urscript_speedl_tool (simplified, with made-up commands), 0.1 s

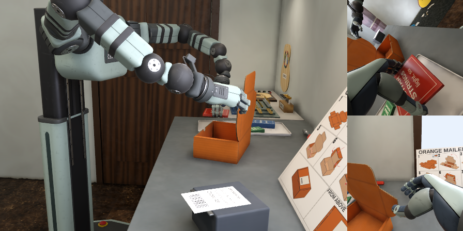R 160 188 876, 31 57 76, 94 -8 -33, 36, tips 12 15 104, 17 64 105, 3 64 105, -11 64 102. L 178 321 1324, 0 100 0, 22 0 97, 81, tips 13 14 101, 18 -94 101, 4 -94 102, -10 -94 101. Base. Camera 390, 0 25 97, 100 -1 0

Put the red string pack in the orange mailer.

right: speedl(in_tool([0.000, 0.000, 0.000, 0.00, 0.00, 0.00]), a=5)
right: rq_move(142)
right: set_thumb([0.000, 0.000, 0.000])
right: set_index([0.000, 0.000, 0.000])
right: set_middle([0.000, 0.000, 0.000])
right: set_ring([0.000, 0.000, 0.000])
left: speedl(in_tool([-0.049, -0.190, -0.103, 0.05, -0.06, 0.08]), a=5)
left: rq_move(0)
left: set_thumb([0.000, 0.000, 0.000])
left: set_index([0.000, 0.000, 0.000])
left: set_middle([0.000, 0.000, 0.000])
left: set_ring([0.000, 0.000, 0.000])
set_base([0.000, 0.000, 0.00])
